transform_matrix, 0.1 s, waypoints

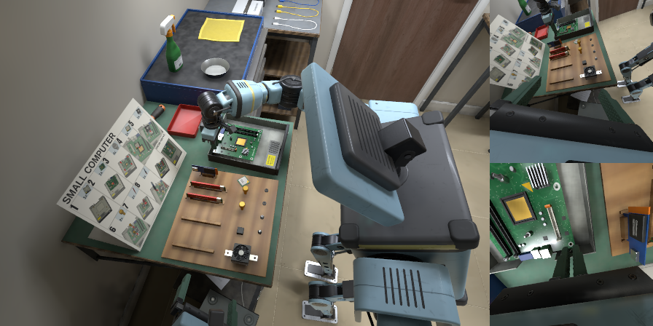R 625 -245 57, 1 1 -100, 7 100 1, 8. L 471 316 247, 14 -80 -58, -87 18 -46, 110. Base. Camera 374 424 911, 11 -57 -81, -98 -20 0
right matrix: -0.998 0.070 0.008 0.625 0.070 0.998 0.006 -0.245 -0.007 0.007 -1.000 0.057; gripper: 0.008
left matrix: -0.474 -0.869 0.143 0.471 -0.573 0.181 -0.799 0.316 0.668 -0.461 -0.584 0.247; gripper: 0.110
base: 0.000 0.000 0.000

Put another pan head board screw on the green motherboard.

right matrix: -0.997 0.071 0.011 0.625 0.071 0.997 0.003 -0.244 -0.010 0.003 -1.000 0.038; gripper: 0.000
left matrix: -0.474 -0.869 0.143 0.472 -0.574 0.182 -0.799 0.316 0.668 -0.461 -0.584 0.247
base: 0.000 0.001 0.000
